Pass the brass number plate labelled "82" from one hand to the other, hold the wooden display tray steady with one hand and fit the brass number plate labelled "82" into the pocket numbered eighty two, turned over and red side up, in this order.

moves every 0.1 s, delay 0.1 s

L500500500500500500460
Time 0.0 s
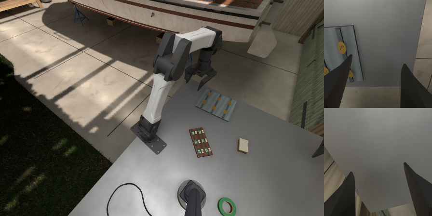C554 R651634286498600499427499569075 L543635386500600499427501568075

L508500501501500500460
L520499503503500499460
L537500504505500497500
L552502502506500497500
L561507498507499496500
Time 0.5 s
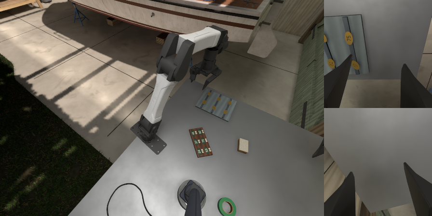C554 R651634286498600499427499569075 L553634387503600503427500568064

L563512494507499495478
L560519490507499495500
L558526488506500495500
L545528489505500496500
L527526493503499497500
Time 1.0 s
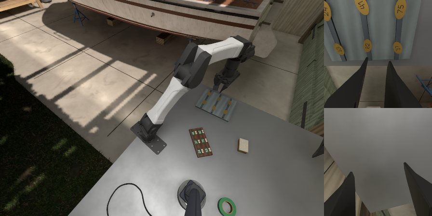C554 R651634286498600499427499569075 L581642383512598513426500568030

L513518496
hold
L500509500501500501500
hold
hold
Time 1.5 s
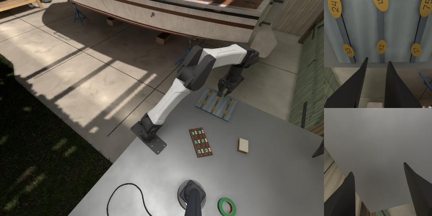C554 R650634286498600499427499568075 L586647381515598515426501567030

L500505501500499501500
L498510504500496501500
L497517506499493500500
L496522507498491501500
L495522507498491501500
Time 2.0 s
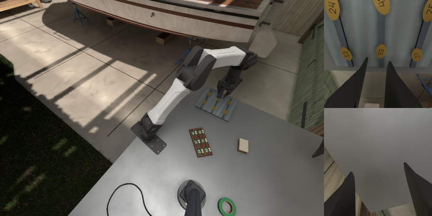C554 R651634286498600499427499569075 L585650382514598515423502564030

L497520505
L498521502
L499518501
L499515502
hold
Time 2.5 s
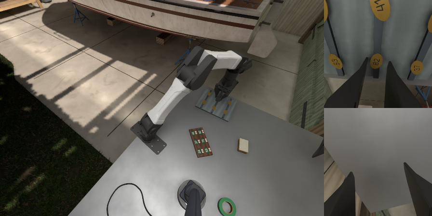C554 R651634286498600499427499569075 L585656383514598515419502559030

hold
hold
L500507500499500500500
L502504499499501499500
L501504499499501499500
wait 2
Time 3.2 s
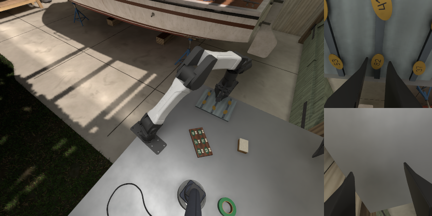C554 R651634286498600499427499569075 L585656383515598515420503560030

hold
L501502500499501499485
hold
hold
L501502500500500499496
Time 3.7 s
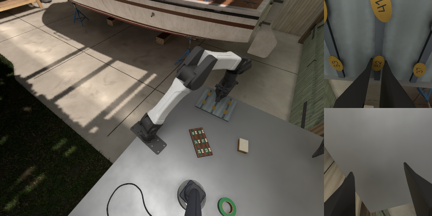C554 R651634286498600499427499569075 L585657383515598514420504560017

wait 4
R498505510506501500469 L501489500
R494510522513501501500 L504477497498499498500
R489513536523502502500 L515469487493495490500
R482510548530501502500 L527468476488490482500
R476503553534500502500 L532473467483488478500
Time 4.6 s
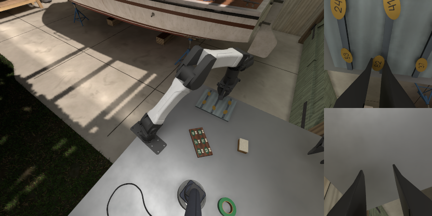C554 R648639295495598519429484568044 L588651380520598508418512556017

R472497553534498503500 L532476461481488477500
R468492547534495505500 L529477456478490477500
R465489541533492506500 L525476454477492479500
R460484531532490506500 L518474454476494481500
R456479524531488506500 L511472453474495482500
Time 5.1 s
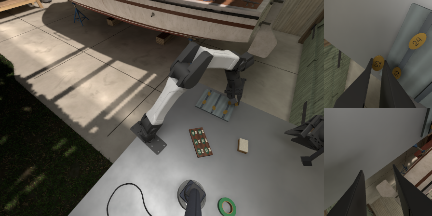C554 R635638318486573567427446543044 L601642361552584482421555528017

R451476514530485506500 L502470452473497483500
R448475506529483506500 L495469452473500485500
R445475497527480505500 L486468451472503487500
R442476490526478505500 L477468451471505488500
R437477481525476504500 L466468450470508491500
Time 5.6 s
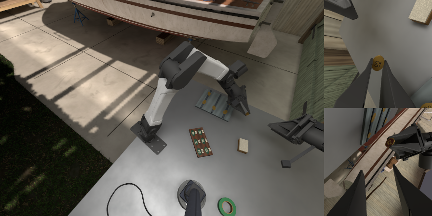C554 R614629323463537585428431498044 L601632341568557454435576498017

R437480476522476502500 L460470453473510493500
R449484481516481501500 L465476463479509495500
R466490491509488501500 L474484475487507496500
R481495496 L486491487493504497500
R489498497502497500500 L492494493
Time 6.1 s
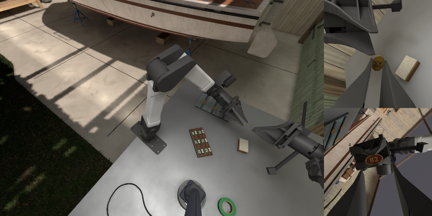C554 R590621317435509576438436455044 L585621322565527429440576474017

hold
hold
hold
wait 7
R495505505503501500500
R492510512505502499500
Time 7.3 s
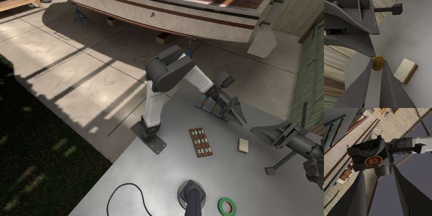C554 R588621317435508575438436454044 L585621322565526428440575473017

R491509517506502499500
R492503517505502499500
R493502513502501500500
R494502509499500500500
hold
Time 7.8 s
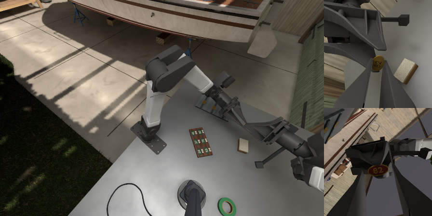C554 R585624323437504577436441451044 L585621322565526428440575473017

R499498505500501500500
hold
hold
R501498503502501499500
R502496503503501498500
hold
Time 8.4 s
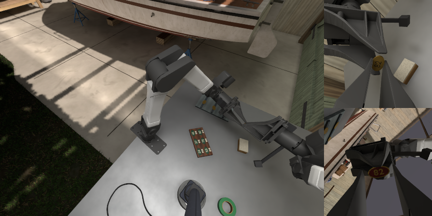C554 R585624323437504578436441451044 L585621322565526428440575473017

hold
R501497502502501499485
hold
hold
R500497502502501499495
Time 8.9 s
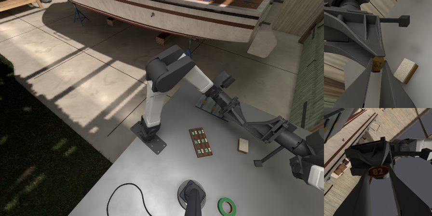C554 R585624324437504578436442451031 L585621322565526428440575473017

R501497502
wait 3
L497495496500501499515
hold
hold
L497496497
L493494502
L484491510501501499500
